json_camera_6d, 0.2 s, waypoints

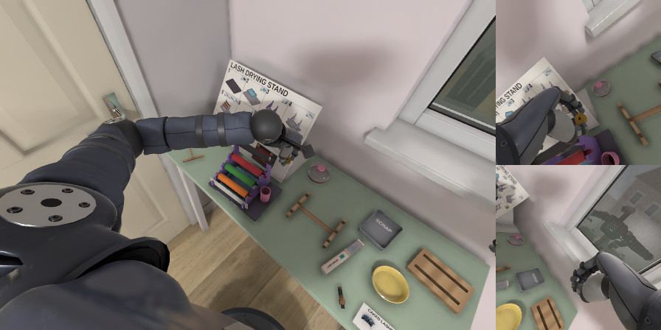R 454 158 406, 11 34 93, 29 -91 30, 0, tips 17 44 122, 24 54 125, 6 50 125, -10 42 60, -22 40 54. L 119 -18 693, 1 62 78, -65 60 -47, 18, tips 15 -30 124, 23 -63 125, 6 -64 125, -10 -43 56, -22 -41 51. Base. Head 33 51. Camera 704, 0 -62 -78
{"right": {"position": [0.454, 0.158, 0.406], "rotation": [-0.952, -0.234, 0.198, 0.286, -0.911, 0.297], "gripper": 0.000, "thumb": [0.017, 0.044, 0.122], "index": [0.024, 0.054, 0.125], "middle": [0.006, 0.050, 0.125], "ring": [-0.010, 0.042, 0.060], "little": [-0.022, 0.040, 0.054]}, "left": {"position": [0.119, -0.018, 0.693], "rotation": [0.761, 0.506, -0.406, -0.649, 0.600, -0.468], "gripper": 0.018, "thumb": [0.015, -0.030, 0.124], "index": [0.023, -0.063, 0.125], "middle": [0.006, -0.064, 0.125], "ring": [-0.010, -0.043, 0.056], "little": [-0.022, -0.041, 0.051]}, "base": [0.000, 0.000, 0.000], "head": [0.575, 0.898]}

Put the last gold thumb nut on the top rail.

{"right": {"position": [0.454, 0.159, 0.407], "rotation": [-0.954, -0.231, 0.192, 0.281, -0.912, 0.300], "gripper": 0.001, "thumb": [0.018, 0.045, 0.123], "index": [0.023, 0.052, 0.124], "middle": [0.006, 0.048, 0.125], "ring": [-0.010, 0.042, 0.060], "little": [-0.021, 0.040, 0.054]}, "left": {"position": [0.067, -0.041, 0.693], "rotation": [0.856, 0.409, -0.317, -0.517, 0.671, -0.531], "gripper": 0.003, "thumb": [0.014, -0.039, 0.121], "index": [0.023, -0.059, 0.124], "middle": [0.006, -0.060, 0.123], "ring": [-0.010, -0.043, 0.056], "little": [-0.022, -0.041, 0.051]}, "base": [0.000, 0.000, 0.001], "head": [0.572, 0.899]}
